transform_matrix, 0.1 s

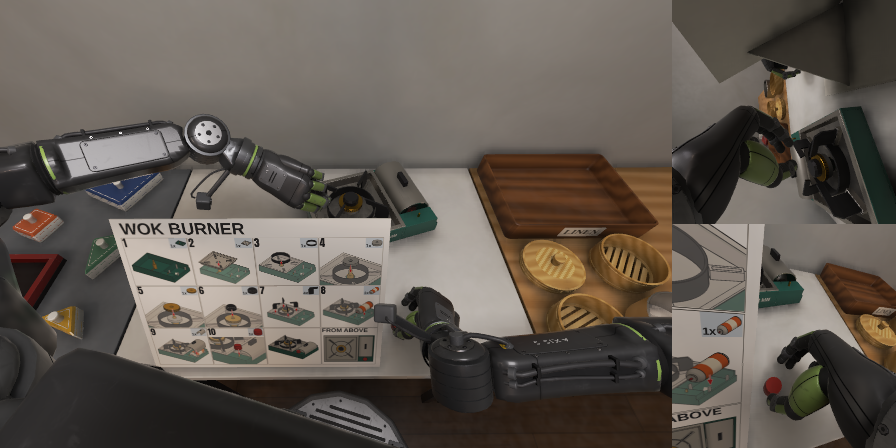R 321 -54 55, 8 30 -95, 97 -25 1, 44, tips 15 17 124, 23 76 126, 6 76 125, -10 40 66, -21 39 60. L 476 166 169, 61 -37 -71, 50 86 -2, 16, tips 15 -31 124, 23 -63 125, 6 -62 125, -10 -41 66, -21 -39 60. Base. Head 15 53. Camera 95 21 613, 58 16 -80, 26 -97 0
right matrix: 0.236 0.968 0.082 0.321 0.921 -0.250 0.299 -0.054 0.310 0.005 -0.951 0.055; gripper: 0.044; thumb: 0.015 0.017 0.124; index: 0.023 0.076 0.126; middle: 0.006 0.076 0.125; ring: -0.010 0.040 0.066; little: -0.021 0.039 0.060
left matrix: -0.617 0.503 0.605 0.476 0.344 0.864 -0.368 0.166 -0.708 -0.019 -0.706 0.169; gripper: 0.016; thumb: 0.015 -0.031 0.124; index: 0.023 -0.063 0.125; middle: 0.006 -0.062 0.125; ring: -0.010 -0.041 0.066; little: -0.021 -0.039 0.060
base: 0.000 0.000 0.000
head: 0.264 0.921

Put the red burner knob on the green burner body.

right matrix: 0.234 0.968 0.087 0.320 0.918 -0.250 0.309 -0.053 0.321 0.008 -0.947 0.035
left matrix: -0.617 0.503 0.605 0.476 0.344 0.864 -0.367 0.166 -0.708 -0.018 -0.706 0.169; thumb: 0.015 -0.031 0.125; index: 0.023 -0.064 0.125; ring: -0.010 -0.041 0.065; little: -0.021 -0.039 0.059
base: 0.000 0.000 -0.001
